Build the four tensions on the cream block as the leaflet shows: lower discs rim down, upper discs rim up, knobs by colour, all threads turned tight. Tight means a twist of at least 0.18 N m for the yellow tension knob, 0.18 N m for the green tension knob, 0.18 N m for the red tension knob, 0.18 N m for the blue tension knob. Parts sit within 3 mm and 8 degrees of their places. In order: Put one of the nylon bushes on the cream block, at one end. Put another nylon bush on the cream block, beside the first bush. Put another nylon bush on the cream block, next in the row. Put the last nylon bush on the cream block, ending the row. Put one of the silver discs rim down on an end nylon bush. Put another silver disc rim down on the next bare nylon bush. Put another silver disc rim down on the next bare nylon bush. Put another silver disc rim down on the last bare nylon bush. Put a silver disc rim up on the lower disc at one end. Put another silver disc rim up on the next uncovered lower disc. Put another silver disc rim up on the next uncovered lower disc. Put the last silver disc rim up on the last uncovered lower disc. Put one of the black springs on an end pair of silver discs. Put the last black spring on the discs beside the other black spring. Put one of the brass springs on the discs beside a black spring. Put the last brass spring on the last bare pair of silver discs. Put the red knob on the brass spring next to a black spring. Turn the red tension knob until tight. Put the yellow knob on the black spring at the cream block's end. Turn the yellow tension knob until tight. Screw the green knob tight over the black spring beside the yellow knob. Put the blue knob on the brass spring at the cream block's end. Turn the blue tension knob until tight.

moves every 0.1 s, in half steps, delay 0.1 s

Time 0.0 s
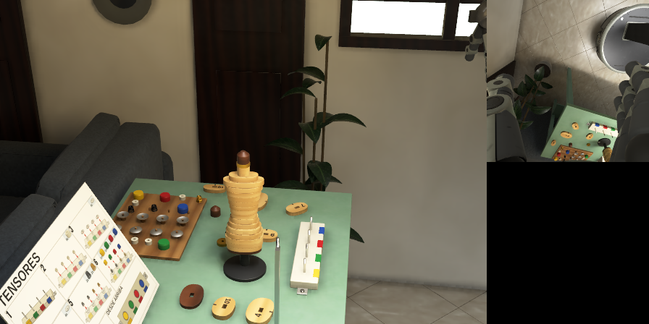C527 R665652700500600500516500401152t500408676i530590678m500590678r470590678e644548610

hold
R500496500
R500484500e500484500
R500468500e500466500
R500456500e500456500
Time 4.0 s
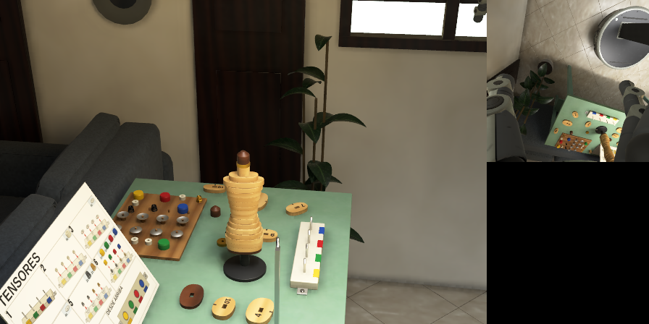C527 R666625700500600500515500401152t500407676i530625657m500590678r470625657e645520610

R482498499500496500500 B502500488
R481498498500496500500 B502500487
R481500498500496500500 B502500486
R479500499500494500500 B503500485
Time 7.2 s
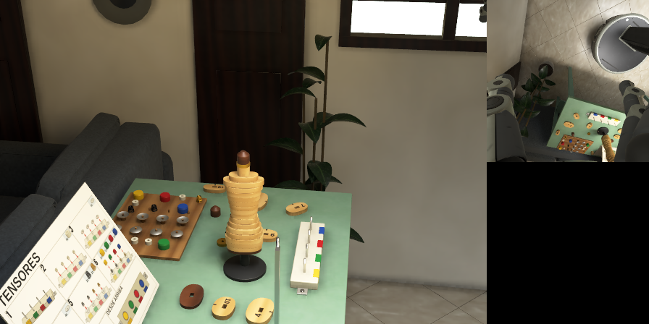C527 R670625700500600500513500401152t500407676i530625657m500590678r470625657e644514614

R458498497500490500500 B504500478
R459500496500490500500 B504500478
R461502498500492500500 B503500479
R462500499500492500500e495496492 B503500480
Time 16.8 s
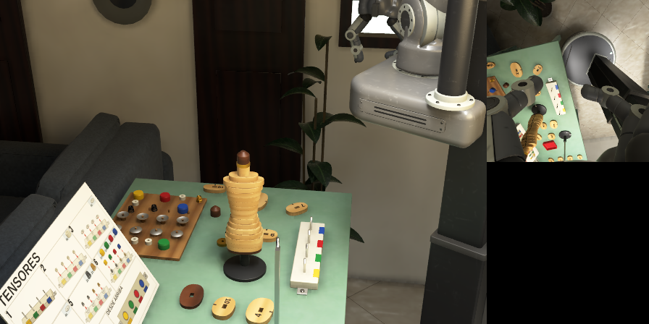C527 R583639675501600500592499461050t500453673i530625657m500527660r470625657e597496609

R406516472499466502500t500513487
R404516472499466502500t500510492
R404516472499466504500t500508497
R404518472499468504500t500506500
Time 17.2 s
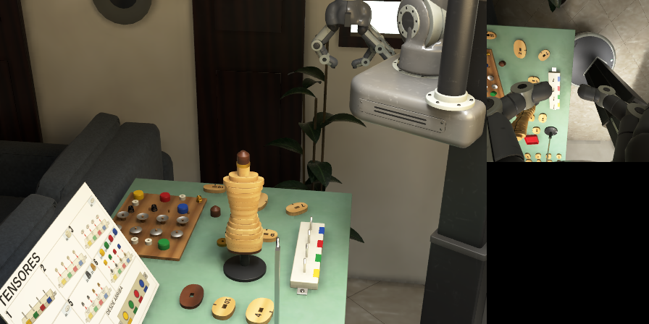C527 R562642668501600500599499487032t500468658i530625657m500523660r470625657e593497612

R406518472499468502500t500505501
R404516472499466502500t500503500m500499499
R404516472499466502500t500504499i500496503m500495498r500496503
R404516472499468502500t500500499i500499501m500498499r500499501
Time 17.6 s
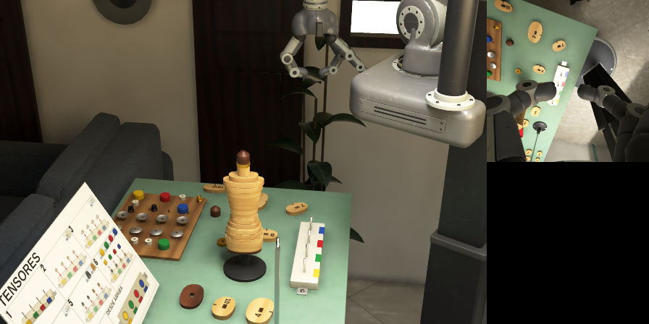C527 R541646662501600500599499513027t500473658i530625657m500523660r470625657e585498619

R406516472499468502500t500503499i500496503m500495498r500496503e457516536
R406516471499466502500t500501500i500502498m500503501r500502498
R406518471499466504500t500501501
R405518470499466504500
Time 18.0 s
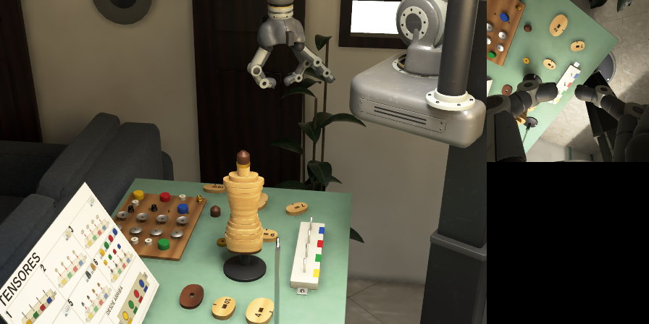C527 R520650655501600500593499538022t500474657i530622659m500520659r470622659e575502626

R404516472499468502500
R404516472501468503500
R405516470501466503500
R407516469499466502500
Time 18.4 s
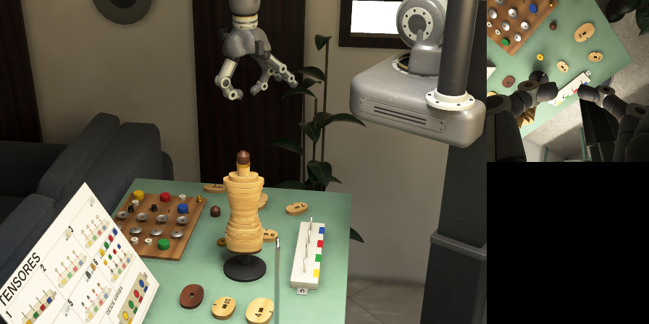C527 R499654649501600500580500560025t500475658i530624657m500523660r470624657e562508631

R406516471499468502500e444538520
R406518472499468502500e443542518
R406518471499466502500e441544511
R406518471501466503500e440546506
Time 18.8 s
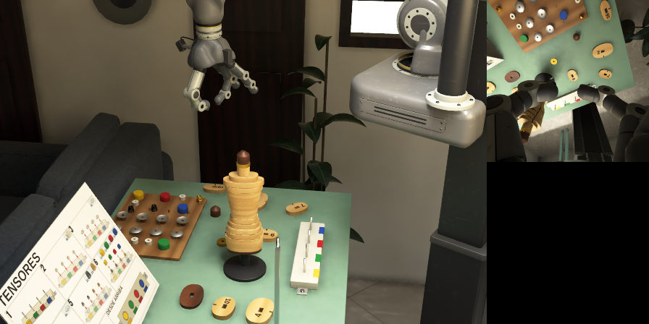C527 R478658642501600499562500579025t500475658i530624657m500523660r470624657e548517635

R406518471501468503500e441550504
R406520471500468500500e440554502
R406520471500466500500e441558498
R407524469501466503500e443562494
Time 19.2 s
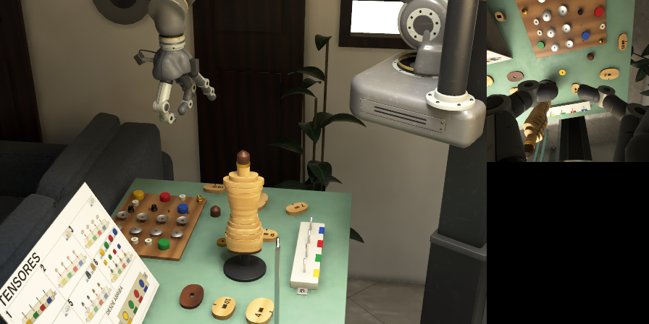C527 R457662635501600500539500592025t500475658i530624657m500523660r470624657e534529636

R411526470501468503500
R418530475499472502500
R429534479499476502500
R454534486499484502500
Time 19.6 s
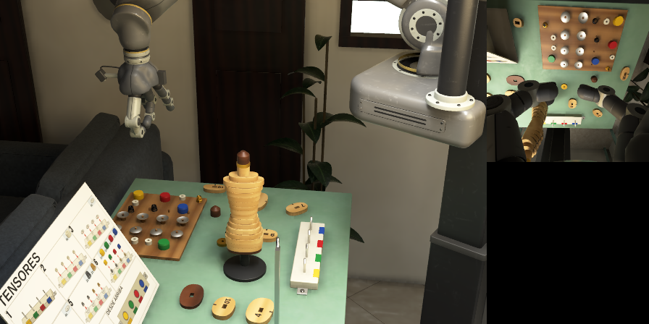C527 R437668629501600500516500599025t500475658i530624657m500523660r470624657e521544634

R475528493501492503500
R490516498
hold
R502498501499500502500
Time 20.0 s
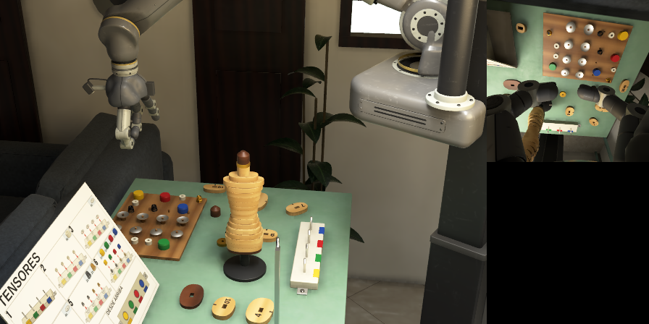C527 R432673627501600500510500599025t500475658i530624657m500523660r470624657e516552632

R502498501
hold
R499502504500494500500
R498506510499488502500
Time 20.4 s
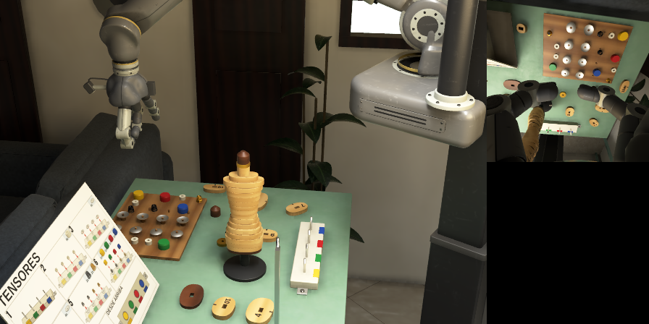C527 R432673627500600500510500600025t500475658i530624657m500523660r470624657e516552633

R496510518499480502500
R496512524500474500500
R493514525500468500500
R494516523500466500500
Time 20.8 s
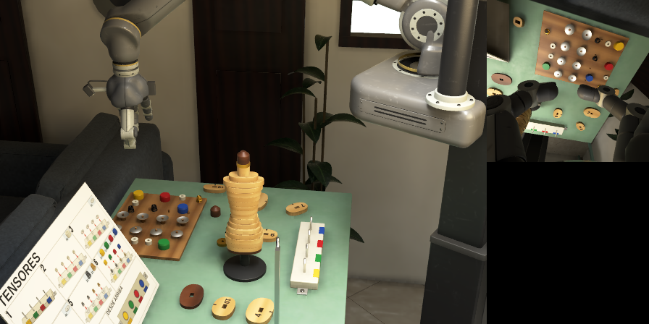C527 R431676632500600500493500600025t500475658i530624657m500523660r470624657e516554635

R495516526500466500500
R494518528500466500500
R492516529500466500500
R492516527500464500500
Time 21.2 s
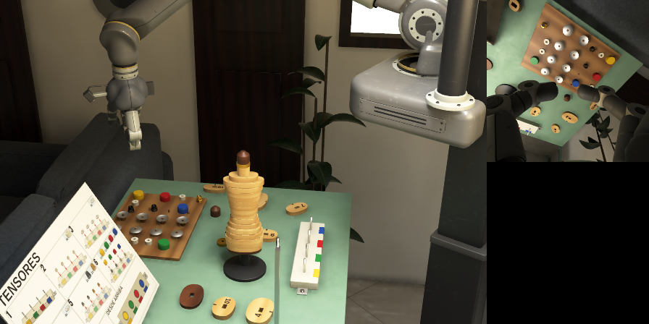C527 R430679637500600500466500594025t500475658i530624657m500523660r470624657e515559639

R492514527499464502500
R494516528499466502500e501526522
R494516528502466501500e498528518
R494518528500466500500
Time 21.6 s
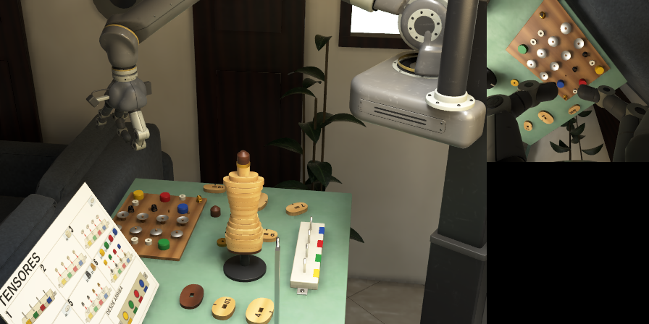C527 R428683643500600499441500581025t500475658i530624657m500523660r470624657e515565643

R492516527500466500500
R492516527500466500500
R492516527499466502500
R494518528499466502500
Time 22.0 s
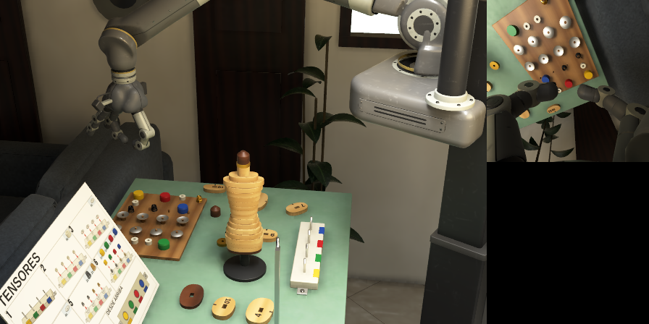C527 R426687650500600499422500562025t500475658i530624657m500523660r470624657e514571645

R494516528502466501500
R494516528502466501500
R492516527500466500500
R492516527500466500500
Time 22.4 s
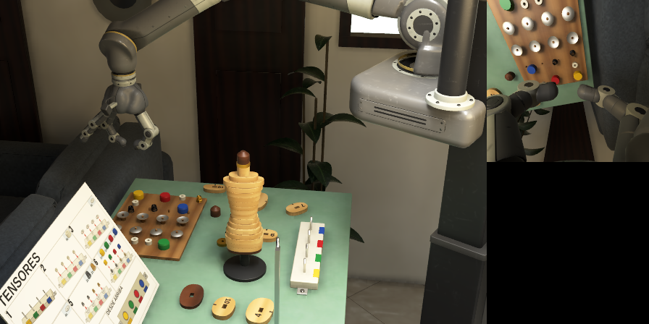C527 R425690656500600499408500539025t500475658i530624657m500523660r470624657e514577647

R492518527502464501500
R492518527502466501500
R494520523500468500500
R494522521499472502500
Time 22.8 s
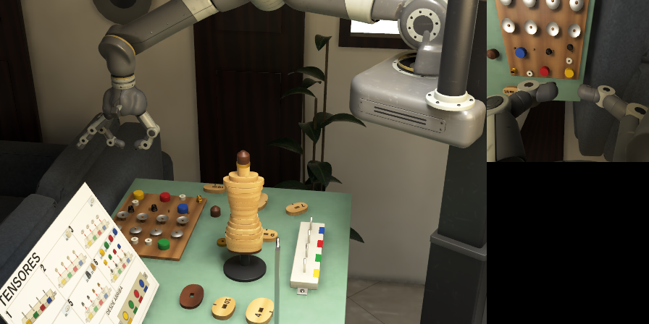C527 R423694662500600500401500513025t500475658i530624657m500523660r470624657e513585648

R496526518500480500500
R498524512500488500500
R499514504502494501500
R499504502
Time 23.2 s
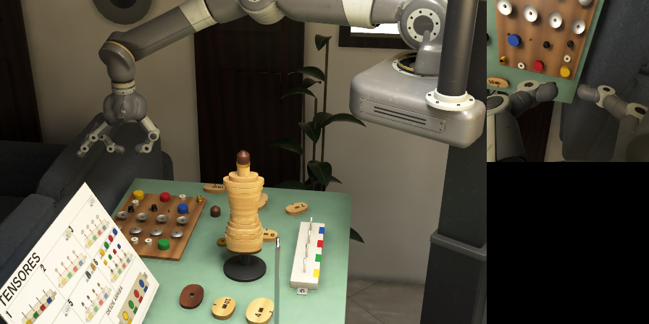C527 R423700665500600499400500499025t500475658i530624657m500523660r470624657e512592647

hold
hold
hold
R502506501e504508508
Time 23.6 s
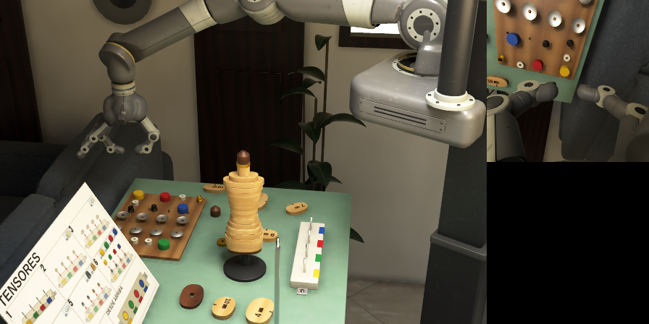C527 R423700665500600500400500499025t500475658i530624657m500523660r470624657e512592647

R502520501e504522506
R500536500e500536500
R498546499e499544497
R500550500e499548497
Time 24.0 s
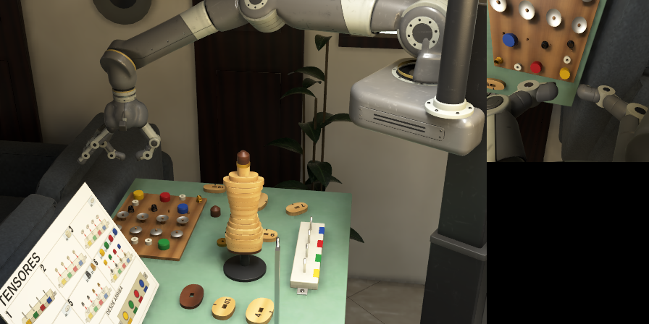C527 R423705665500600500400500499025t500475658i530624657m500523660r470624657e512597647

R502546501e500544500
R500542500e500542500
R500542500e500542500
R500542500e500542500
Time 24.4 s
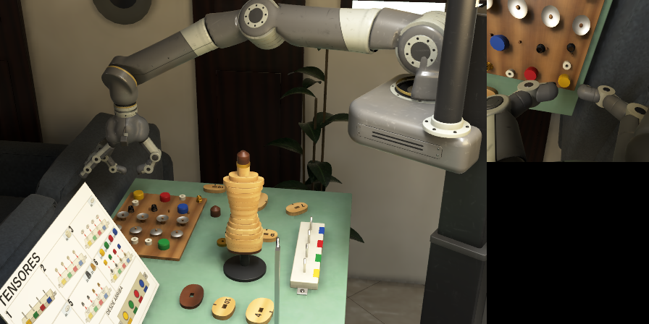C527 R423716665500600500400500499025t500475658i530624657m500523660r470624657e512607647

R500540500e500540500
R500540500e502540501
R500540500e501542503
R500540500e501540503
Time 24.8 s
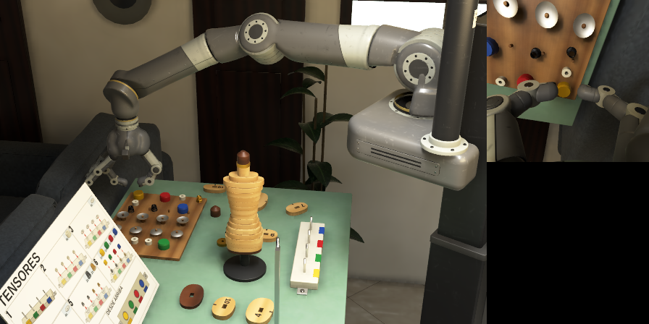C527 R423725665500600500400500499025t500475658i530624657m500523660r470624657e512617647

R500532500e501532503
R500516500e501518503
Re502506501
hold
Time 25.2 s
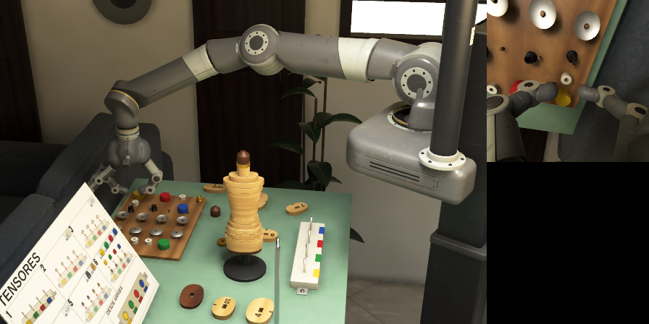C527 R423731665500600500400500499025t500475658i530624657m500523660r470624657e513624647

hold
hold
hold
R502518501
R502536501
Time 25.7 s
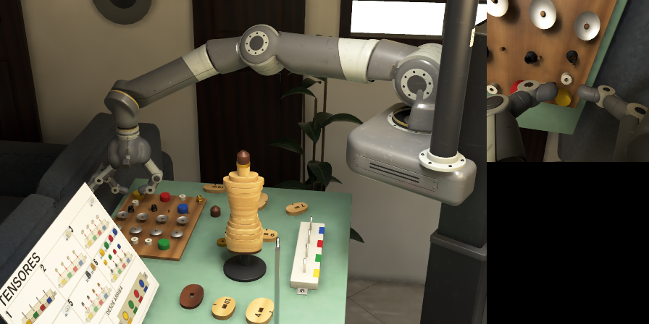C527 R423731665500600500400500499025t500475658i530624657m500523660r470624657e513624647

R502544501
R500536500
R500522500
hold
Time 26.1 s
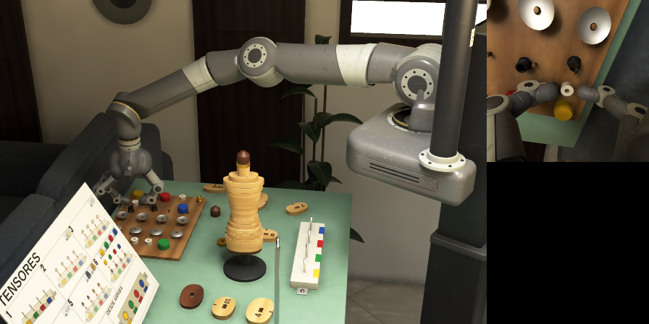C527 R423739665500600500400500499025t500475658i530624657m500523660r470624657e512631646

hold
Rt500504500m500496500
Rt500505500
Rm500495500
Rt500504500m500496500
